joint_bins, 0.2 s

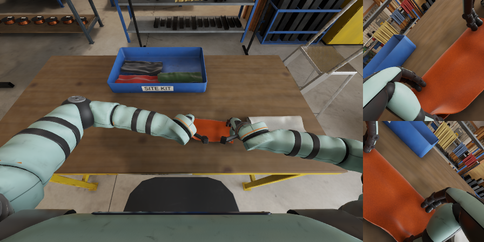R joints 33 62 -62 135 44 -97 117, 365 -205 24, 2 3 -100, 99 -12 1, 59, tips 13 3 105, 18 75 105, 3 75 105. L joints 65 25 -84 112 54 -102 128, 383 -37 23, 1 -5 -100, -99 17 -2, 60, tips 13 -3 105, 18 -75 105, 3 -75 105. Torso joints 305. Base. Head 0 55. Camera 97 -1 559, 52 0 -86, 0 -100 0

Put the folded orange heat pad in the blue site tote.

128 127 128 127 127 128 128 189 128 128 128 128 128 128 128 128 128 129 128 129 126 128 130 126 190 128 128 128 128 128 128 128 128 128 128 128 128 128 128 128
